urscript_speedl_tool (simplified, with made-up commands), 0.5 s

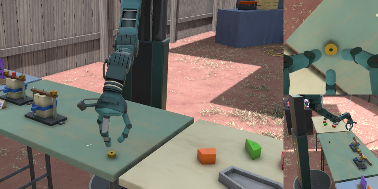R -87 489 986, 0 100 0, 28 0 96, 37, tips 0 -26 152, 24 14 152, -23 13 152. Base. Camera 555, 1 32 95, 100 -2 0

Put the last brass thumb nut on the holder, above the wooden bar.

speedl(in_tool([0.000, 0.000, 0.034, 0.00, 0.00, 0.00]), a=5)
rq_move(190)
set_thumb([0.000, 0.000, 0.000])
set_index([0.000, 0.000, 0.000])
set_middle([0.000, 0.000, 0.000])
set_base([0.000, 0.000, 0.000])
